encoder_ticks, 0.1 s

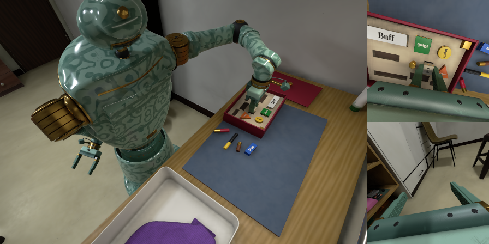R joints -34 -1 -29 39 46 121 149, -132 -323 497, 36 -89 -28, -93 -36 -4, 110. L joints 101 75 -81 122 -128 112 13, 464 343 805, 0 -1 -100, 5 -100 1, 23. Torso joints 142. Base. Camera 657 -242 1367, -50 45 -74, 74 67 -9
1661,2035,1713,2494,2569,3428,3745,110,3192,2898,1127,3435,596,3320,2201,23,142,0,0,2048

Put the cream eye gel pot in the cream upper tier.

1661,2035,1713,2494,2569,3428,3746,110,3178,2898,1124,3435,593,3304,2210,17,142,0,0,2048
